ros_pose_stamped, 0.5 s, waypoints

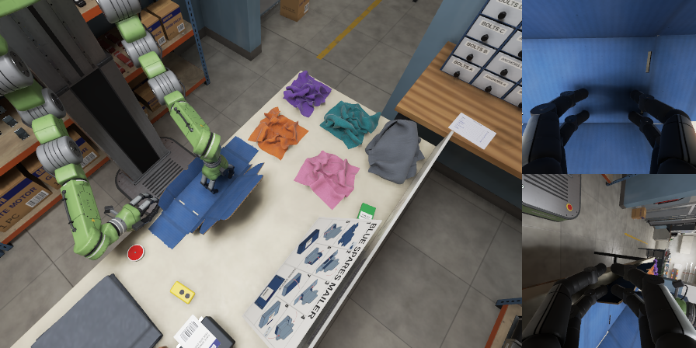R 451 -174 836, -16 81 -56, -10 55 83, 5, tips 18 -11 147, 18 10 146, -18 10 147, -18 -10 147. L 572 46 818, 1 -1 -100, 0 100 -1, 59, tips 18 38 146, 18 -38 147, -18 -38 147, -18 39 146. Base. Camera 1013 -211 1806, -30 34 -89, 78 63 -2
right_pose: {position: {x: 0.4512, y: -0.1736, z: 0.8356}, orientation: {x: 0.083, y: -0.880, z: -0.465, w: 0.046}}
right_gripper: {position: 0.0053}
right_thumb: {thumb_x: 0.0183, thumb_y: -0.0108, thumb_z: 0.1469}
right_index: {index_x: 0.0184, index_y: 0.0105, index_z: 0.1465}
right_middle: {middle_x: -0.0184, middle_y: 0.0105, middle_z: 0.1466}
right_ring: {ring_x: -0.0184, ring_y: -0.0103, ring_z: 0.1468}
left_pose: {position: {x: 0.5723, y: 0.0459, z: 0.8175}, orientation: {x: 0.002, y: 1.000, z: -0.003, w: 0.005}}
left_gripper: {position: 0.0593}
left_thumb: {thumb_x: 0.0183, thumb_y: 0.0376, thumb_z: 0.1461}
left_index: {index_x: 0.0184, index_y: -0.0377, index_z: 0.1465}
left_middle: {middle_x: -0.0184, middle_y: -0.0380, middle_z: 0.1467}
left_ring: {ring_x: -0.0184, ring_y: 0.0385, ring_z: 0.1464}
base: {forward: 0.0000, left: 0.0000, turn_left: 0.000}

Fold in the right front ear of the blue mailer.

right_pose: {position: {x: 0.5303, y: -0.1196, z: 0.8325}, orientation: {x: 0.051, y: -0.919, z: -0.390, w: 0.022}}
right_gripper: {position: 0.0056}
right_thumb: {thumb_x: 0.0184, thumb_y: -0.0107, thumb_z: 0.1469}
right_index: {index_x: 0.0184, index_y: 0.0106, index_z: 0.1469}
right_middle: {middle_x: -0.0184, middle_y: 0.0106, middle_z: 0.1467}
right_ring: {ring_x: -0.0184, ring_y: -0.0105, ring_z: 0.1469}
left_pose: {position: {x: 0.5687, y: 0.0472, z: 0.8027}, orientation: {x: 0.004, y: 1.000, z: 0.001, w: -0.001}}
left_gripper: {position: 0.0623}
left_thumb: {thumb_x: 0.0183, thumb_y: 0.0377, thumb_z: 0.1460}
left_index: {index_x: 0.0184, index_y: -0.0405, index_z: 0.1476}
left_middle: {middle_x: -0.0184, middle_y: -0.0381, middle_z: 0.1470}
left_ring: {ring_x: -0.0184, ring_y: 0.0385, ring_z: 0.1474}
base: {forward: -0.0001, left: 0.0000, turn_left: 0.000}
